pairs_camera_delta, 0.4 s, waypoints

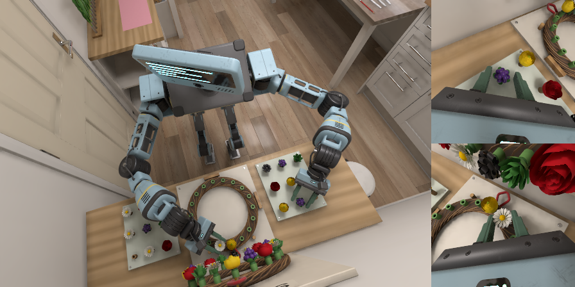R 14 373 765, 70 58 42, -47 81 -34, 35. L 331 225 813, -27 87 41, -87 -40 28, 48. Base. Camera 910, -10 -42 -90

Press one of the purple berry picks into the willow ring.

R: position x=+0 y=+1 z=+2 rotation rx=+0.9 ry=-0.8 rz=+0.3 grip=+12 | L: position x=+1 y=+2 z=+2 rotation rx=+0.1 ry=+0.0 rz=+0.0 grip=-45 | base forward=+0 left=+0 turn_left=+0.0
